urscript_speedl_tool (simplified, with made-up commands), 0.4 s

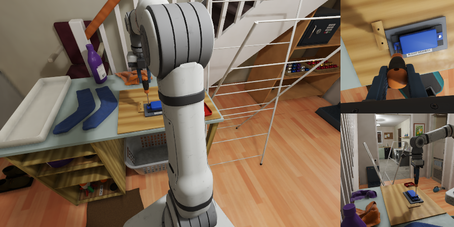R -113 371 591, 1 100 0, 100 -1 7, 27. Camera 568, 0 70 71, 100 0 0

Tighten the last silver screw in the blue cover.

speedl(in_tool([0.001, 0.003, 0.000, 0.00, -0.01, 1.91]), a=5)
rq_move(214)
